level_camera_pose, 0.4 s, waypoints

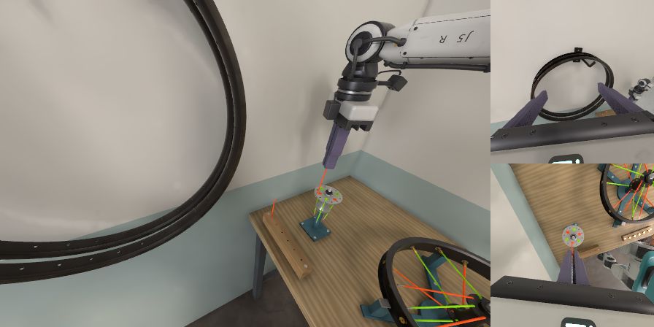R 226 248 365, 0 100 0, -9 0 -100, 4. L -289 -173 -71, -9 34 94, 95 -26 19, 128. Base. Head 3 34. Camera 1391, 0 57 82, 100 0 0
R557562341500600500491500400004 L428457232491534594595474519128 B500500500 E500500

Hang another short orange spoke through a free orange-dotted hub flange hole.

R556577341500600500491500400000
